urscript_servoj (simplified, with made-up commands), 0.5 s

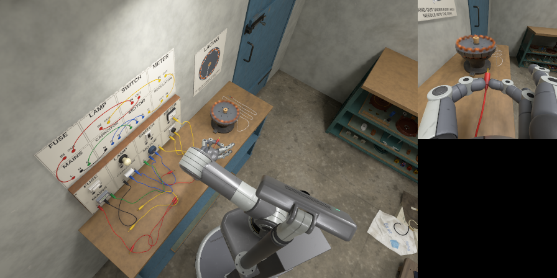R joints -45 60 -22 118 100 -60 105, 617 -30 974, 62 -72 -32, -76 -65 0, 5, tips 0 -16 158, 30 94 176, 0 12 161, -30 94 176. Torso joints 886. Base. Camera -119 443 2381, 47 -26 -85, -38 -92 7
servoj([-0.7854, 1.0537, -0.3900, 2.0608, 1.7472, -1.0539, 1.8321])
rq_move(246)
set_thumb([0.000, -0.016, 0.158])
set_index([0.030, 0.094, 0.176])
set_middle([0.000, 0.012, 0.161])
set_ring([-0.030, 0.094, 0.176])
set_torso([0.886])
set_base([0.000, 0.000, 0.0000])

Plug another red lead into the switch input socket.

servoj([-0.8143, 1.0177, -0.5069, 2.1066, 1.6639, -1.1354, 1.8994])
rq_move(255)
set_thumb([0.000, -0.009, 0.154])
set_index([0.030, 0.095, 0.176])
set_middle([0.000, -0.001, 0.153])
set_ring([-0.030, 0.095, 0.176])
set_base([0.000, 0.000, 0.0002])
